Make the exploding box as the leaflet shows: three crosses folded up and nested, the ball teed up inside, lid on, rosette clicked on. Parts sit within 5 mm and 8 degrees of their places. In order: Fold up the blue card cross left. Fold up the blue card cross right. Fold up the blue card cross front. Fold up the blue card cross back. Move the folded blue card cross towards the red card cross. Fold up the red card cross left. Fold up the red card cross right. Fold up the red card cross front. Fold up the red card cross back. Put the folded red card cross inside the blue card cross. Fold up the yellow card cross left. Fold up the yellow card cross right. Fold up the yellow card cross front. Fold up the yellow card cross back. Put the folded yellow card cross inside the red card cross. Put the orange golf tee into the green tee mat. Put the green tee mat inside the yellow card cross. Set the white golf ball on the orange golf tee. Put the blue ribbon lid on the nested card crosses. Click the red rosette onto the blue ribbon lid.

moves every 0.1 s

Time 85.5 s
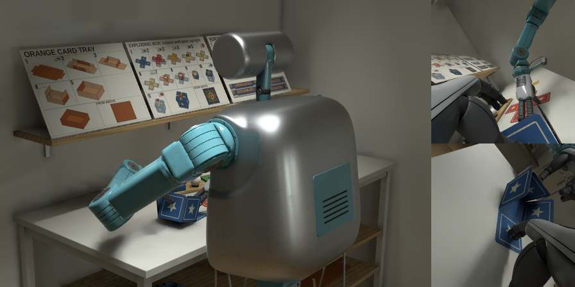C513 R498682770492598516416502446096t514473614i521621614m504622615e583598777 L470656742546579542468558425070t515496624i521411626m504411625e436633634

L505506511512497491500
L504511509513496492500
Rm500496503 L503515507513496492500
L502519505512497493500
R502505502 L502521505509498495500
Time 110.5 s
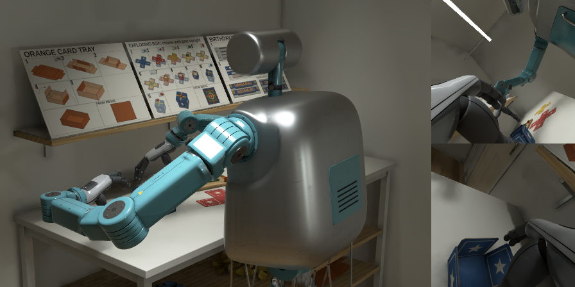C513 R452655766500600499401500488096t515486622i521608623m504608624e546615786 L433644684548560565465580452070t515496624i521411625m504411625e449629595

hold
hold
R509499498501498500500t500497498i500504498m500504498 L503500504
R520499496503495500500t500492495i500509494m500509494 L506500508e503507504
R531499495504492500500t499487493i500513492m500513492 L509500511e504511506
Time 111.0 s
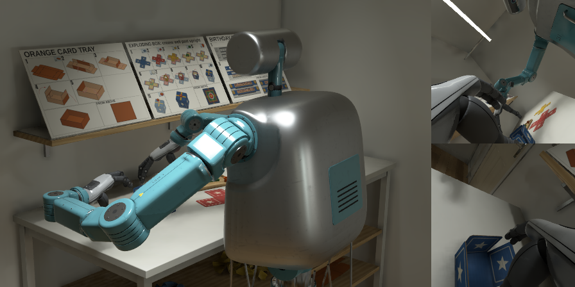C513 R458655765500600503401500484096t515480619i521613620m504614621e549615788 L435644686548560565465580452070t515496624i521411625m504411625e449630596

R538498493504490500500t500490494i500510493 L510499514e503509506
R543498491505489500500t499494496m500505496 L511499517
R545497491505489500500t500498498 L513499518
R546498491505489500500e536490510 L513499517
R544498491505489499500 L512500516
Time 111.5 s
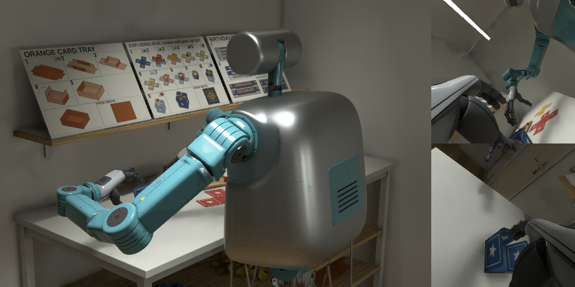C513 R481654760497599512407502464096t514473614i521621614m504621615e567613794 L441644695548560564465580452070t515496624i521411625m504411625e450634599

R539498492504490499500 L510500514
R534498493503492499500t501499500 L509500513
R527498495503493500500 L507500511
R521499496503495500500 L506499508501500499500
R512500497 L503499505
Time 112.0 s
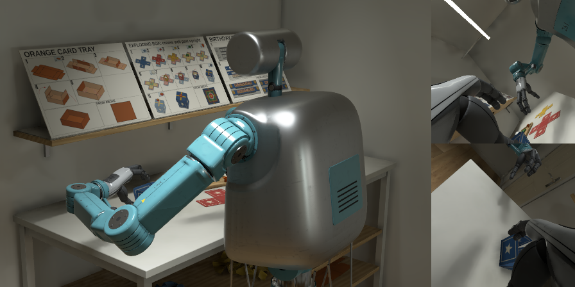C513 R496653757495598518412505453096t515472614i521621614m504622615e581609795 L445644701548559565465581452070t515496624i521411625m504411625e451636602

R504500499500499499500 L501500502500500500500
hold
hold
hold
B499494499
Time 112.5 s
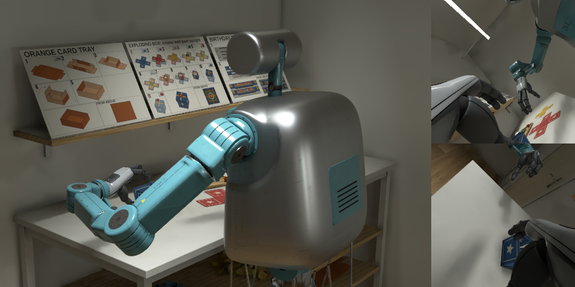C513 R496653757496598518412505452096t515472614i521621614m504622615e582608795 L445644701548559565465581452070t515496624i521411625m504411625e451636603

B498484497
B497472495
B496462494
B495453492
B495446491
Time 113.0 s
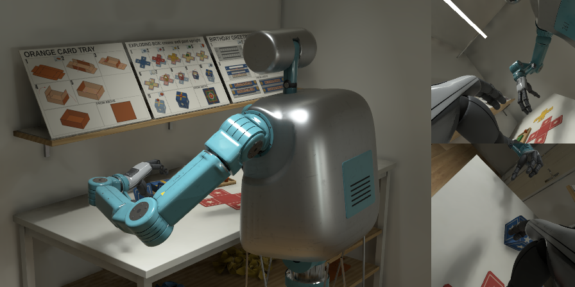C513 R512653773497598518411505455096t515472614i521621614m504622615e596608807 L460644719550559564464581453070t515496624i521411625m504411625e461636617

B494441490
B493438489
B493437489
B493438490
B494442490
